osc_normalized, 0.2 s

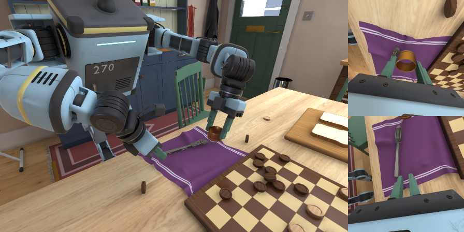R 564 -124 44, 7 54 -84, 99 -15 -1, 16. L 631 65 65, -5 -33 -94, 99 -15 0, 50. Base. Camera 882 -373 388, -63 61 -48, 70 71 -1

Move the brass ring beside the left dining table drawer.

[-0.019, 0.107, -0.001, -0.187, 0.036, -0.074, 0.65, 0.002, 0.335, -0.006, 0.000, 0.000, 0.000, 0.20, 0.000, 0.000, 0.000]
